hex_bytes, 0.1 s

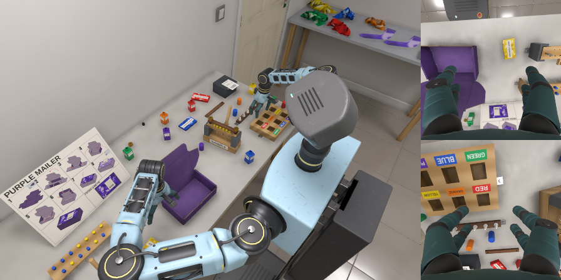R 288 974 1077, 0 100 0, -70 0 -71, 72, tips 19 -44 131, 19 44 131, -19 44 131, -19 -44 132. L -161 887 459, 0 100 0, -67 0 -74, 112, tips 19 66 131, 19 -66 131, -19 -66 131, -19 66 131. Base. Camera 1117, 2 75 66, 100 -2 0

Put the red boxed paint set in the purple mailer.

80480A7F980080080059A80080080080080080080080080080080080080480B8018008008000048008008008008008008008008008008008008147D1812
